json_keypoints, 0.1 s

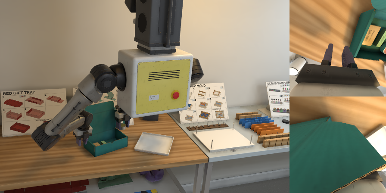R 475 -51 108, 0 0 -100, 20 -98 0, 54. L 362 252 108, 20 5 -98, 20 -98 -1, 28. Base. Camera -1192 662 985, 83 -43 -34, -44 -90 5
{"right": {"points": [475.3, -51.0, 227.8, 467.7, -14.6, 107.8, 482.7, -87.4, 107.8]}, "left": {"points": [337.9, 246.4, 225.5, 367.2, 228.8, 108.0, 357.6, 275.8, 108.3]}, "base": [0.0, 0.0, 0.000]}

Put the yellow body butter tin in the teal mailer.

{"right": {"points": [469.2, 1.1, 224.9, 462.4, 33.5, 104.9, 475.4, -31.4, 104.9]}, "left": {"points": [337.9, 246.4, 225.5, 367.1, 228.7, 108.0, 357.5, 275.7, 108.3]}, "base": [0.1, 0.0, 0.000]}
